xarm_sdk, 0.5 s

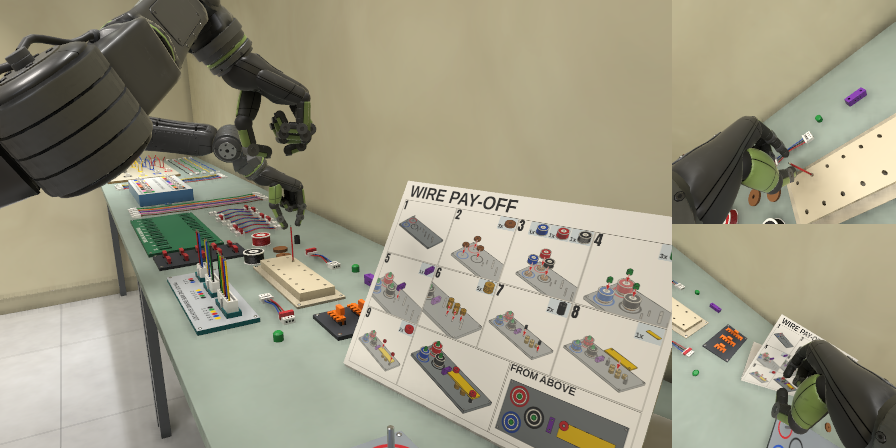R 502 -194 327, 0 0 -100, 100 0 0, 7, tips 17 31 107, 18 62 108, 7 44 74, -10 40 66, -21 39 60. L 697 280 118, 8 -2 -100, -100 3 -8, 7, tips 15 -32 125, 15 -63 126, 6 -44 74, -10 -40 66, -22 -39 59. Base. Camera 240 -896 424, 42 87 -24, 89 -45 -5
right.set_servo_cartesian([502.5, -194.1, 326.7, 179.8, 0.0, 89.8])
right.set_gripper_position(63)
right.move_thumb(17.1, 30.9, 106.5)
right.move_index(17.8, 62.4, 107.6)
right.move_middle(6.6, 43.5, 73.8)
right.move_ring(-10.2, 40.1, 65.9)
right.move_little(-21.2, 39.1, 59.5)
left.set_servo_cartesian([696.7, 280.4, 118.4, -175.6, -0.7, -91.5])
left.set_gripper_position(58)
left.move_thumb(15.1, -31.6, 124.6)
left.move_index(15.3, -62.5, 125.8)
left.move_middle(6.3, -43.8, 74.2)
left.move_ring(-10.0, -39.9, 65.8)
left.move_little(-21.5, -39.3, 59.2)
base.move(0.0, 0.0, 0.0)

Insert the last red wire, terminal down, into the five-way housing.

right.set_servo_cartesian([502.5, -194.0, 326.6, 179.8, 0.1, 89.8])
right.set_gripper_position(65)
right.move_thumb(17.0, 30.8, 106.6)
right.move_index(17.4, 62.4, 107.5)
right.move_middle(6.6, 43.9, 73.2)
right.move_ring(-10.3, 40.0, 65.9)
right.move_little(-21.5, 39.1, 59.1)
left.set_servo_cartesian([697.0, 280.8, 100.5, -175.7, -0.8, -91.5])
left.set_gripper_position(42)
left.move_thumb(15.1, -34.2, 124.5)
left.move_index(15.7, -59.6, 125.8)
left.move_middle(6.3, -43.8, 74.3)
left.move_ring(-10.0, -39.9, 65.5)
left.move_little(-21.3, -39.3, 59.2)
base.move(0.0, 0.1, 0.0)
